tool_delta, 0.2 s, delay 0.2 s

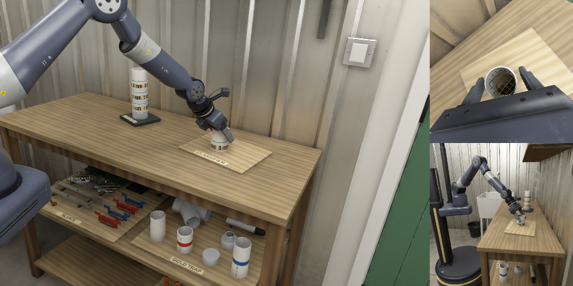R 54 430 1017, 50 78 38, 61 0 -79, 77. Base. Camera 490, 3 42 91, 100 -7 0

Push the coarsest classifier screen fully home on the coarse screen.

R501500500500500500442 B500500500
